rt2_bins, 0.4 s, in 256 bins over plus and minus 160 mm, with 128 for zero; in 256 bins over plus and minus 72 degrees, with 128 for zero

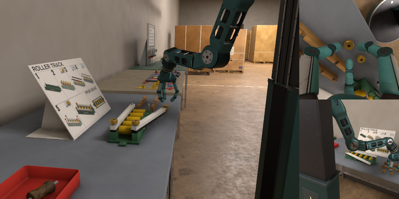R 342 -365 51, 0 0 -100, -30 95 0, 42, tips 0 -29 152, 25 14 152, -25 15 152. Base. Camera 346 901 349, 7 -97 -23, -100 -7 0

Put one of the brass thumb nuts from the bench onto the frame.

0 128 128 119 128 128 128 184 128 128 128 128 128 128 128 128 128 128 128 128
